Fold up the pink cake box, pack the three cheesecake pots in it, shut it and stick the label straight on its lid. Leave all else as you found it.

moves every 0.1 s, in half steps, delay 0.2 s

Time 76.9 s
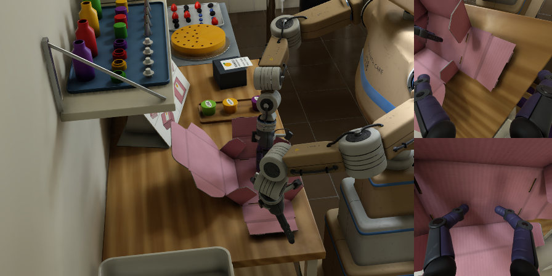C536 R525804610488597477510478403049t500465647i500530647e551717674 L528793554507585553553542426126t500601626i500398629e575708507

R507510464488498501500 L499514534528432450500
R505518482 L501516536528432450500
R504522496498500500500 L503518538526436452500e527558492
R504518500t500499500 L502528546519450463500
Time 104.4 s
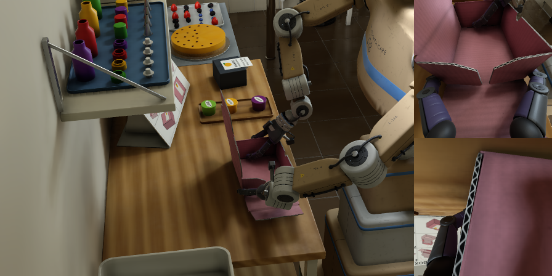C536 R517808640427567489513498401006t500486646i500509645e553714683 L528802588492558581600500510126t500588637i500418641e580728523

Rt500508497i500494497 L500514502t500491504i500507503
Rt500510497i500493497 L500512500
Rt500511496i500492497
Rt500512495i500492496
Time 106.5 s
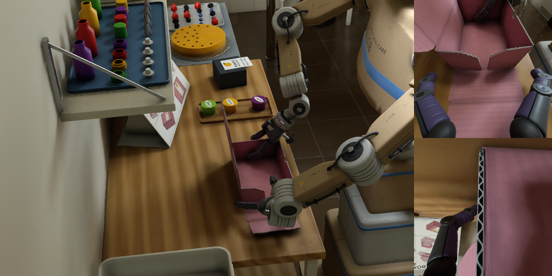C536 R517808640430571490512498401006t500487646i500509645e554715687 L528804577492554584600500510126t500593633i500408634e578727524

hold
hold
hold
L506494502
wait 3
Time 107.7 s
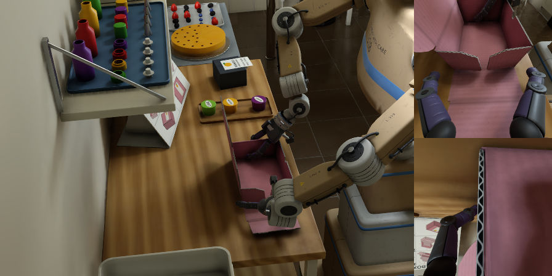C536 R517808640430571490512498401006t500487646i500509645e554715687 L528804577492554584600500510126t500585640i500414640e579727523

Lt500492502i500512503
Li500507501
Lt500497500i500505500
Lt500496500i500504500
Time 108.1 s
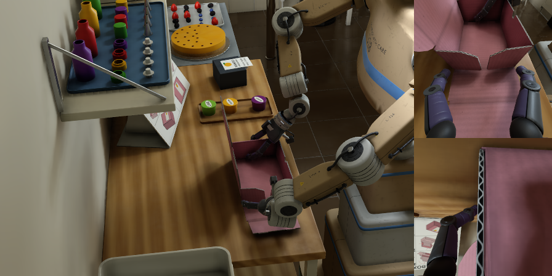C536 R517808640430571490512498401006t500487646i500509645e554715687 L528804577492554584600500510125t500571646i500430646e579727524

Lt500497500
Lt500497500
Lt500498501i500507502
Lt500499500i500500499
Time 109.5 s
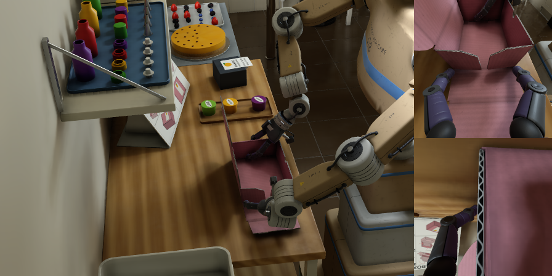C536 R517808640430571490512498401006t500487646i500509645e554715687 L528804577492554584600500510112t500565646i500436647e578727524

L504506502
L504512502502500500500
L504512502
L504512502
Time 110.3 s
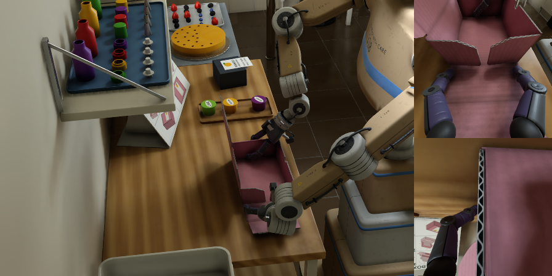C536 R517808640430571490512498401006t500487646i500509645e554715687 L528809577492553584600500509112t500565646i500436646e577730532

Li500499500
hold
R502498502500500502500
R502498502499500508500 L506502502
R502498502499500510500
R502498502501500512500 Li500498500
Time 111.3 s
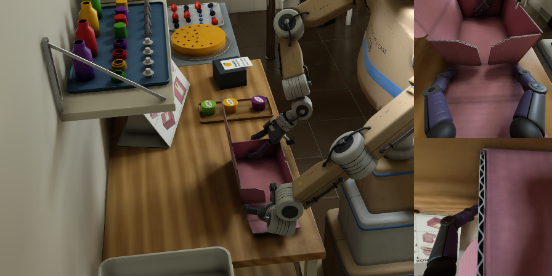C536 R517807640425566490512499401006t500487646i500509645e554716685 L527809577492553585600500509112t500565646i500437647e577730533

R504514502t500510496i500490496
R506516502501502512500
R504518502
hold
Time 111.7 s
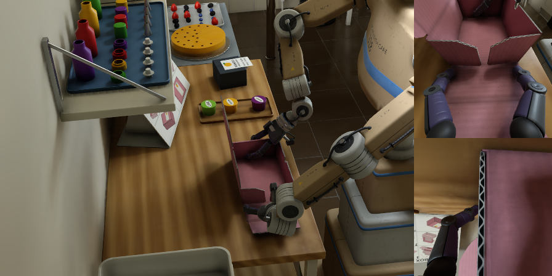C536 R517808640425565490513498401005t500488646i500509645e554716685 L528809577492553585600500509112t500564646i500436647e577730534

hold
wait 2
R506518500501502512500 Lt500500499
R506520500503504512500
Lt500501500
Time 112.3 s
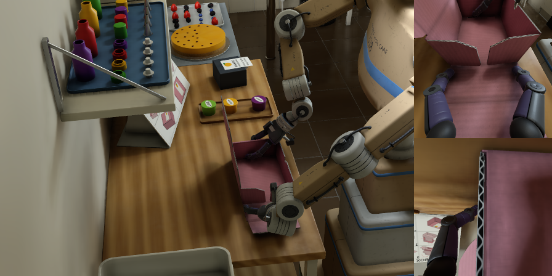C536 R517808640425566490512499401004t500488646i500509645e554716685 L528809577492553585600500509112t500564647i500435647e577730534

Li500499499
hold
hold
R504514500
R504508500501504512500
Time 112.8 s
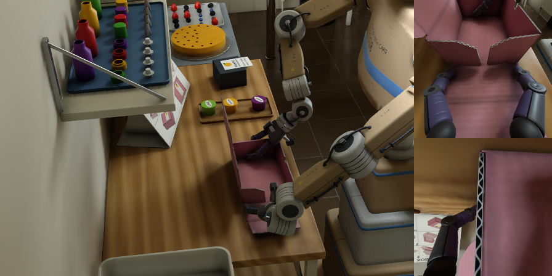C536 R517808640425566491512500401004t500488646i500509645e555717685 L528809577492553585600500509113t500565646i500435646e577730534

R504502500501504510500
R502498500501502508500 Li500499500
R502498498502502504500
R502498498502502498500 Lt500499500
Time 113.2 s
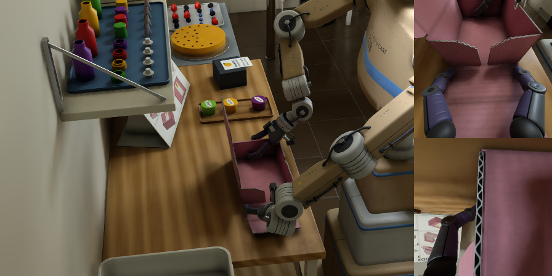C536 R517808640425566492511500401005t500488646i500509645e555717686 L528809577492553585600500509113t500566646i500436646e577730534

Li500498500
R502498500
Lt500498500
hold
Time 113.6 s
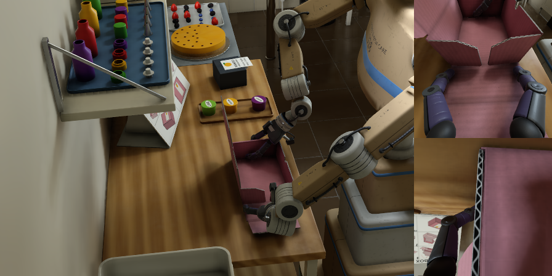C536 R517808640427568492511501401005t500488646i500509645e555717686 L527809577492553585600500509113t500566646i500436646e577730533

hold
R500498498504504504500
R502498498506508504500 Lt500497501
R502500500505508506500 Li500497501
R502502500503506508500
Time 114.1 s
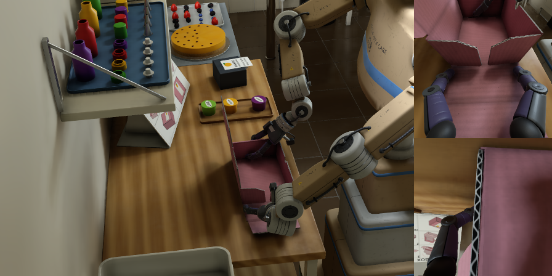C536 R517808640426567494510502400005t500488646i500509645e555718686 L528809577492553585600500509113t500566645i500436646e577730533

R504506500501504510500
R504508500499502512500
R504510502 Lt500496501i500502500
R504512504500498506500i500492497 Lt500492501i500508501
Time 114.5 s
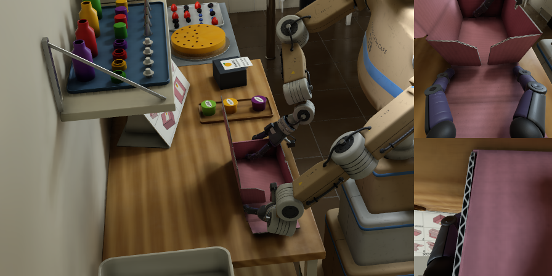C536 R517808639423564499505504400004t500488646i500509645e557722684 L528809577492553585600500509113t500565646i500436648e577730533

R504516504 Lt500488502i500515502
R504518504 Li500516502
Lt500493502i500513502
Lt500498500i500506500
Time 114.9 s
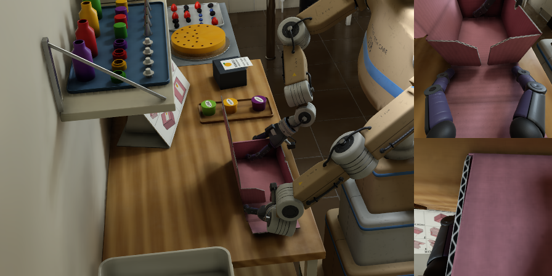C536 R517808639422563500504505400004t500487646i500508644e558723683 L528809577492553585600500509108t500562646i500437648e577730534

Lt500501500i500502500
Lt500502500i500500499
Lt500503500i500498500
Li500497500
Rt500508497i500494497 Lt500504499i500496500
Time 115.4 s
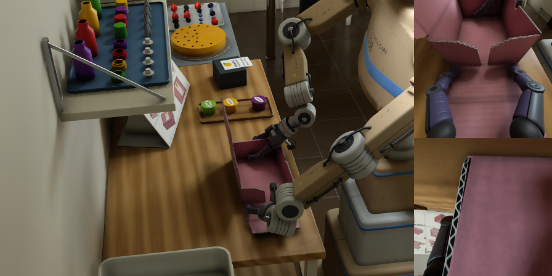C536 R517809639423564501504506400004t500487646i500508644e558723683 L528809577492553585600500509099t500558647i500442648e577730534

R504508504t500503499i500498499 Lt500504499
R502502504496494506500t500499500i500501500 Lt500504499
R502498504t500497500i500503500 Li500495499
R501494506496494506500t500496499i500505500
R501490506494492503500
R501488506494492501500t500499500
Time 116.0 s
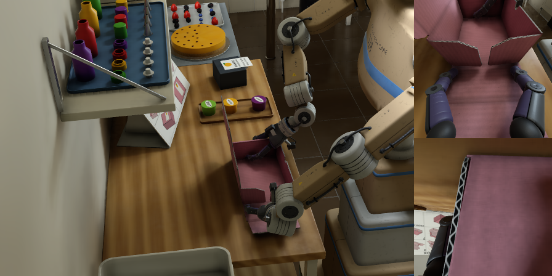C536 R517808639423564500505505400009t500484647i500509645e558723684 L527809577492552585600500509102t500561647i500443648e577730534

R500488506494492500500i500503501
R502488504494492498500i500504502
Ri500504502 Lt500503499
Li500494499
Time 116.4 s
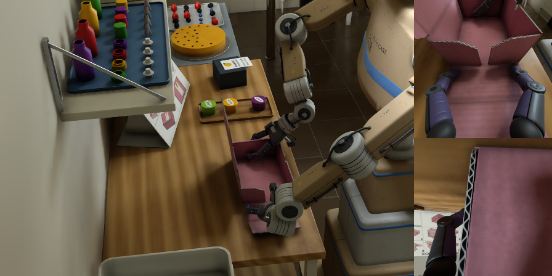C536 R517807640423564495508502400015t500482646i500513645e556719685 L527809577492552585600500509102t500561647i500443648e577730533

hold
Ri500501500
hold
hold
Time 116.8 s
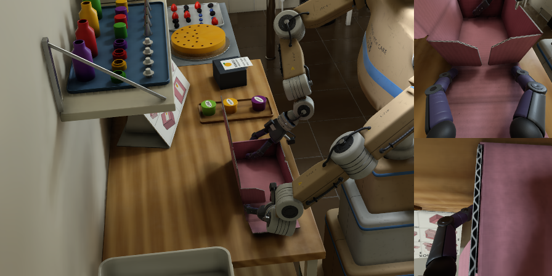C536 R517806640424564492511500401018t500482646i500517646e555717686 L527809577492552585600501509103t500563646i500443648e577730533

R500498502
R498498500
Ri500499500
hold
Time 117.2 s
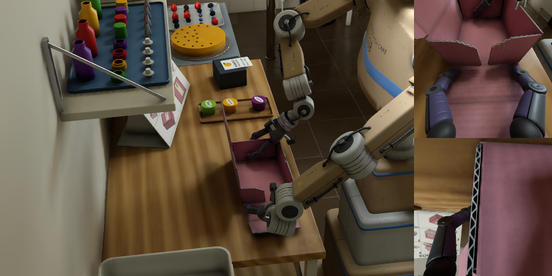C536 R517806639424564492511500401020t500482646i500518647e555717686 L527809577492552585600501509103t500563646i500443648e577730533

hold
L508496501t500504500i500491499
R502498502i500498500 L510490499t500514497i500480495
L508482499t500527490i500469489e499492486
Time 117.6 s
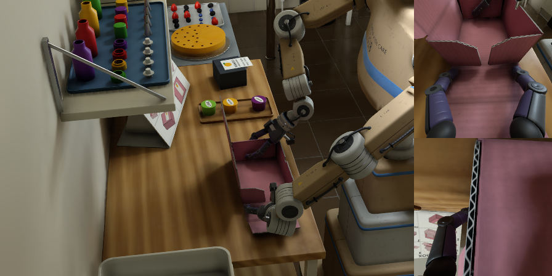C536 R517806639424564492511500401020t500482646i500518647e555717686 L527809577492552585600501509103t500562646i500443648e577730533

L508476501t500526488i500472487
L508476503t500517490
Rt500500499 L508480501
Ri500498499 L508482501t500503498
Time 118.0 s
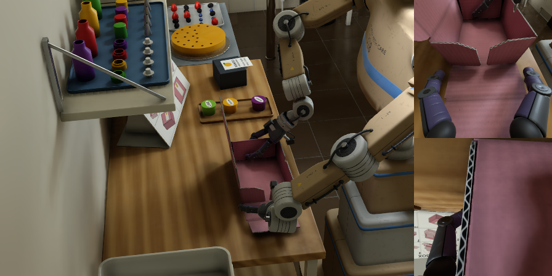C536 R516806639424564492511500401020t500482647i500518647e555717686 L528807577492553584600500510126t500588638i500414639e577729529

Rt500501499 L506484500498500500500t500501499
L506486502
L506486502496500500500
L504486502
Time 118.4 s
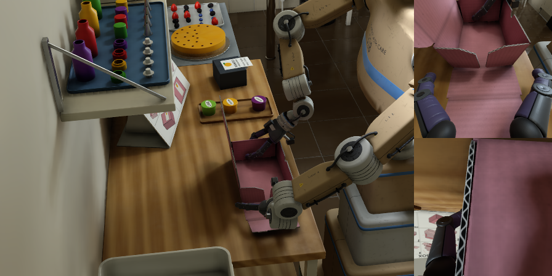C536 R517806639424564492511500401020t500481646i500517647e555717686 L528804576492554584600500510126t500595633i500406634e578728525

L504486500498498500500
L504486504498498500500
Rt500502500 L505488506496500500500
L503490518
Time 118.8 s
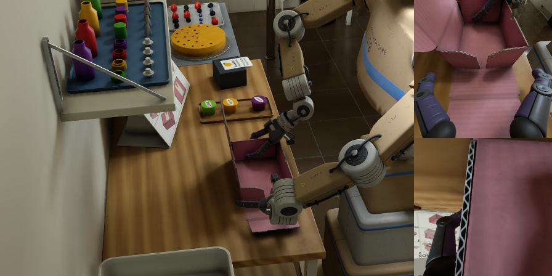C536 R517806639424564492511500401020t500481646i500517646e555717686 L528802576492556583599500510126t500595633i500406634e580728521

L502494530498500500500
L501500536498500500500
L499502538498500500500
L499504534
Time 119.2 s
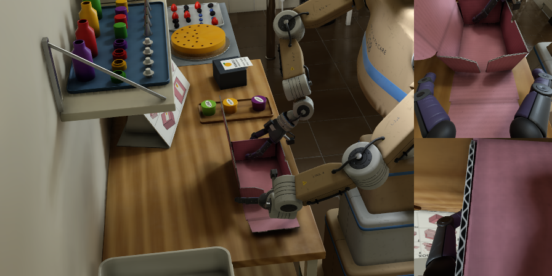C536 R517806639424564492511500401019t500482646i500518647e555717686 L528801579492557581599500510126t500595633i500406634e581728520

L500502530498500500500
L503500518
hold
L504496502
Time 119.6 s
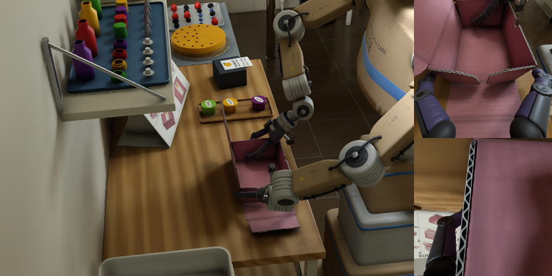C536 R517806639424564492511500401019t500482646i500518647e555717686 L528802586492558581599499510126t500595633i500406634e580729524

hold
hold
hold
Ri500498500
L504496500
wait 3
Lt500487509i500512508
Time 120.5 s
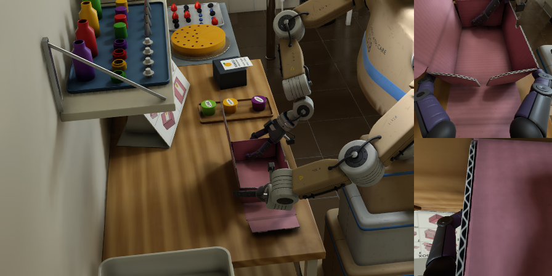C536 R517806639424564492511500401019t500482646i500517647e555717686 L527802587492559581599499510126t500595633i500406634e580730525

hold
Lt500493505
Lt500499500i500504502
Ri500499499 Lt500496501i500510504
L504498504t500491504i500517507
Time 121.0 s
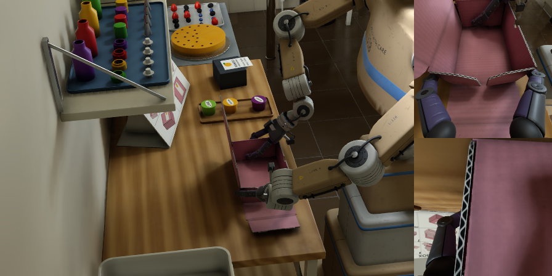C536 R517806639424564492511500401019t500482646i500517647e555717686 L527802587492559581599499510126t500587639i500412638e580730525

L504498502t500490505i500518508
Li500515506
Lt500492504
Lt500492504i500511505
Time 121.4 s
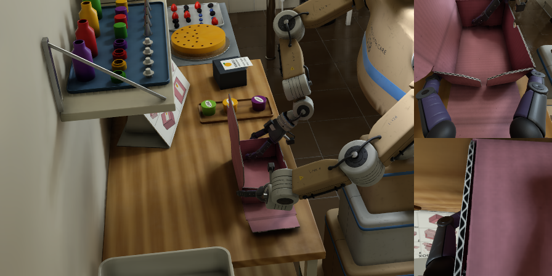C536 R517806639424564492511500401019t500482646i500518646e555717686 L527802587492559581599499510126t500584640i500419641e580730525

Rt500502500
Rt500503499 Lt500491504i500512505
L504500504i500513505
Lt500490504
hold
L504502504
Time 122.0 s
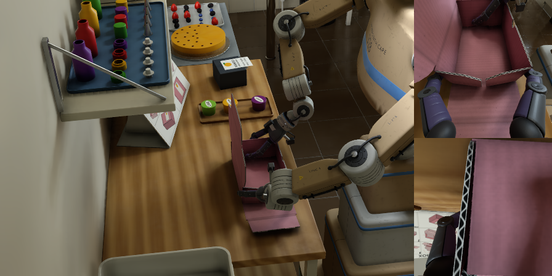C536 R517806639424564492511500401019t500482646i500518646e555717686 L527802587492558581599499510126t500582641i500420642e580729525

L504504504
L504504502
L504504502
Ri500498500
hold
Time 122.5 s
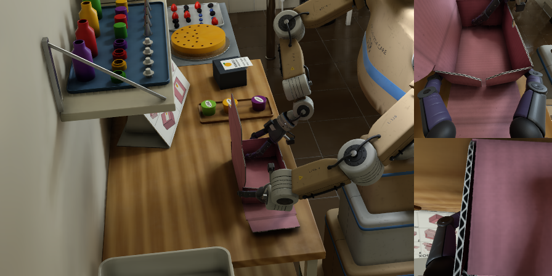C536 R517806639424564492511500401019t500482646i500518646e555717686 L527803587492558581599499510126t500582641i500420642e579729525

hold
R500498500502502496500e501500492
R498500500505504492500e502504494
R498500498507506491500i500499500
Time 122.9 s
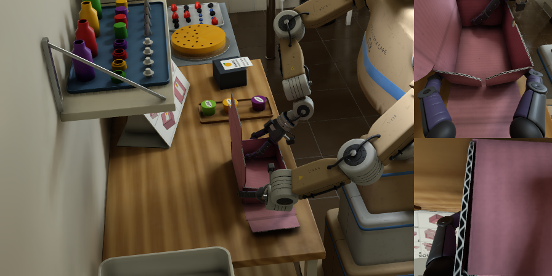C536 R517806639424565492510501401019t500482646i500517647e555717686 L527803587492558581599499510126t500582641i500420642e579729526

R498500500509508491500
R498500500509508491500
R498500500507506491500
R498500500
